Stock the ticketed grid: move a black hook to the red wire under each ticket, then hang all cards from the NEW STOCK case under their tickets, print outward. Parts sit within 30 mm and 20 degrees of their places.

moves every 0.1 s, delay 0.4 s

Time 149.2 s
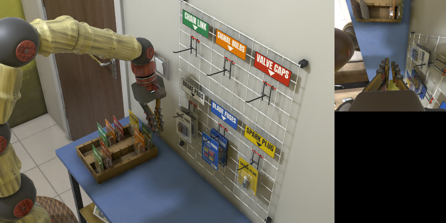C540 R486741517516598489580494559006e411624454

R467516538500501502500
R467516539500501502500
R470516540500501502500
R474517542500501502500
R481519544
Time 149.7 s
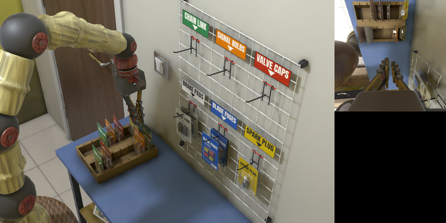C540 R467751541512598486582498558006e413629471

R488520546
R496520548
R502519549
R505518545
R506516539
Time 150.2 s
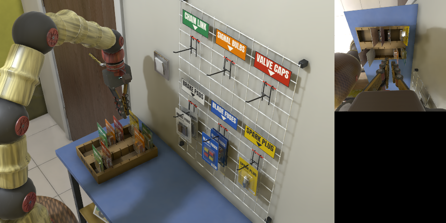C540 R455762565510598484582501557006e414639491

R505512531
R503507520
R502502510
hold
R500498499
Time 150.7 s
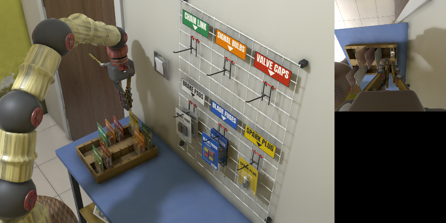C540 R457772588510598484582501557006e418654510

hold
hold
R500503499500500500511
R500508499
R500512499501501500500
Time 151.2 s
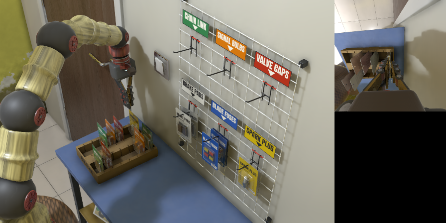C540 R457773590510598485582500557006e419656511

R500513499
R500512499
R501510499
R500505499
hold
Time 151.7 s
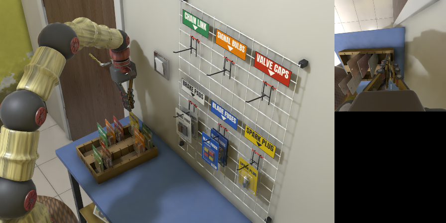C540 R457778591510598486583500556010e419659513

hold
hold
R500498499500500500483
hold
hold
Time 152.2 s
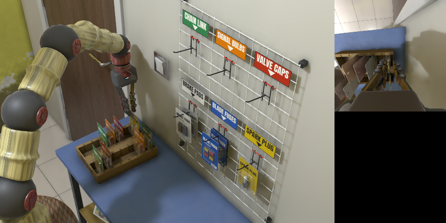C540 R458782591510598486583500556017e420660514

R499498498
hold
hold
hold
R500493499
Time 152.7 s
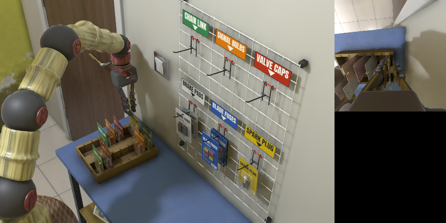C540 R458782591510598485583500556012e420660514

R500486499
R499475498
R499468498
R499462499
R499460498
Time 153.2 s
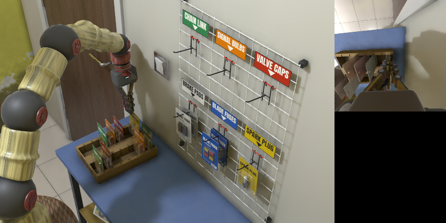C540 R458780591510598485583500556000e420659513

R499455496
R499451493
R498454484
R496464473
R494476460
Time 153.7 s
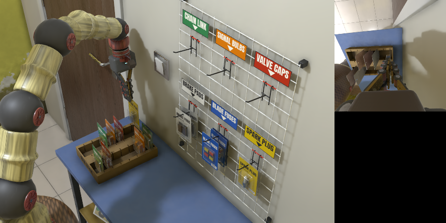C540 R458763591510599486583500556000e418653509

R494485451
R497492447
R501494447
R508496447
R516495449
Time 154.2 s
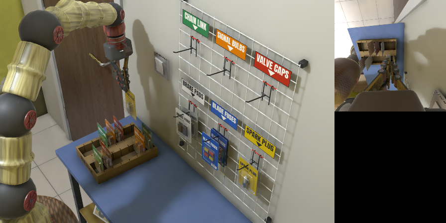C540 R455744574510599486583499556000e413637491

R524495452499499500500
R530494455
R532495457
R532495457
R532494456499499499500
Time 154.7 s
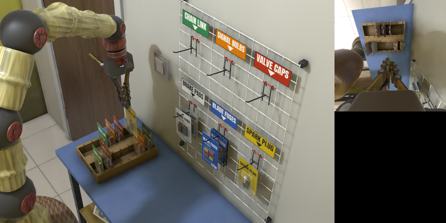C540 R460742549510599486583500556000e411629474

R532494456
R533494456
R533494457500499499500
R533494457
R532494456499499499500
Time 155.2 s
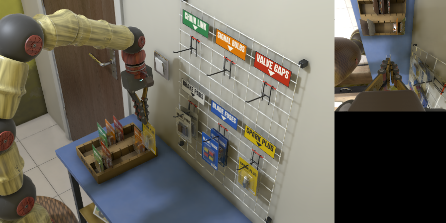C540 R479739524510599486582500557000e412625459

R533494456
R533494456499499499500
R533494457
R533494457
R533494456499499500500
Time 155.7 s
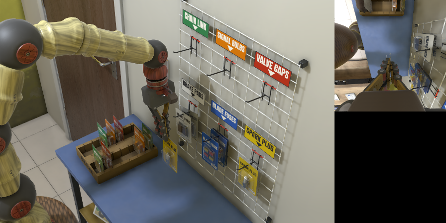C540 R497737500510599487581500559000e414623451

R533494456
R532495458499499499500
R532495461
R533495471
R534496483
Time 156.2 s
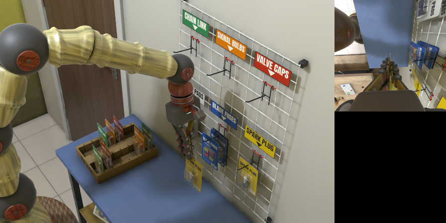C540 R515735477509599487580500560000e420624447

R533497497
R530498507
R522497510
R512498508
R504497504
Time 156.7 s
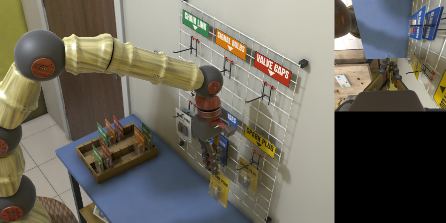C540 R532733465510599486580500560000e431627446

R500498500
hold
hold
hold
hold
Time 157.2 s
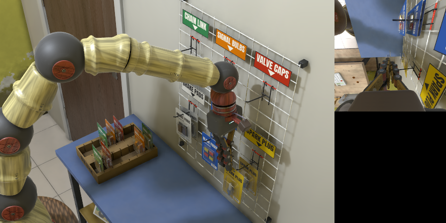C540 R539733469511598486580500560000e437629448

R500498500
R501498502
R502499503
R503499502
R504499502
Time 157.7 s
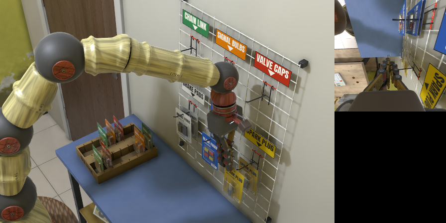C540 R540733469511598486580500560000e437629448

R503500502
R502501502
R502501501
R503501501
R503501502
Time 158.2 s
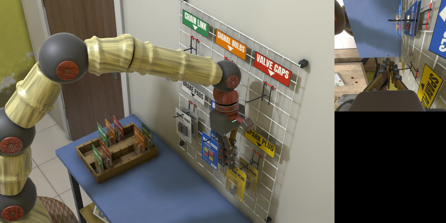C540 R542734471510598486580500560000e439631449

R503500502
R503500502
R503499502
R503499502
R503499502501500500500
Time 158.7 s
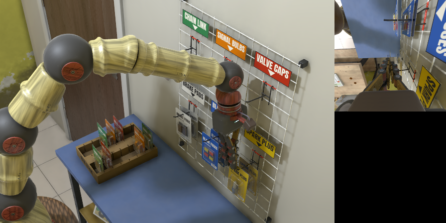C540 R543735472510598486580500560000e441632450

R503499503501500499500
R503499502502500498500
R503499502503500497500
R503499502503500496500
R503499502503500496500
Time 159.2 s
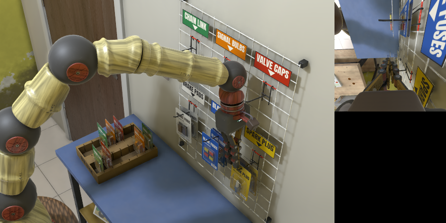C540 R546736474510599487580500560000e443633451

R502499502502500497500
R501499500501500498500
hold
hold
hold
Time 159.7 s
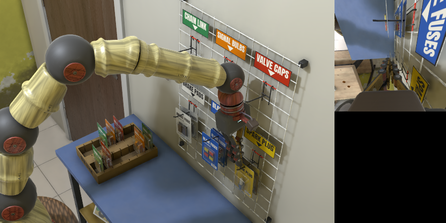C540 R548736476517598492579492560000e442632450

hold
hold
R498499499
hold
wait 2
R499499499500500500510
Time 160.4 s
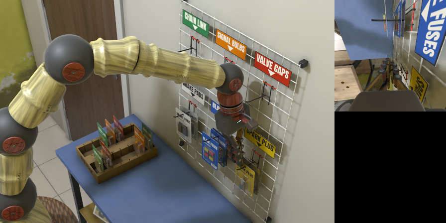C540 R548736476517598492579491560000e441632450

hold
R499498499
R499493499
R499487499501500500505
R497483498500500500503
R494484495
R487489490
R479495483
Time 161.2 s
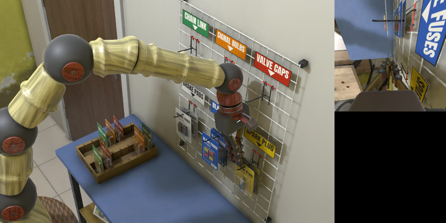C540 R548735476517598491579491560005e441632450

R469498477
R461500475
R457503484
R457507498500500501500
R459512514
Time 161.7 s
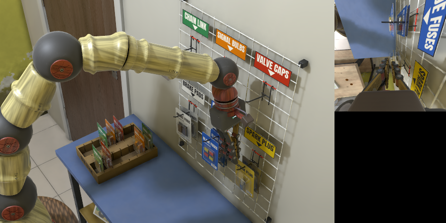C540 R541730471518598491579491560007e431627446

R459514525
R459515529499501502500
R458515529
R459515529
R459515529500500502500
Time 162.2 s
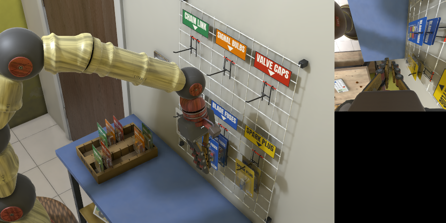C540 R521733468518598492579491560007e417623442

R459515530500501502500
R460516530
R459516529500501502500
R459515529
R459515530500500502500
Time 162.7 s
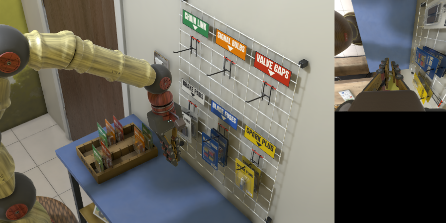C540 R496743486516598490580493560007e408622445

R459515530500501502500
R460516530
R460516530501501502500
R459515530
R459515530500500502500
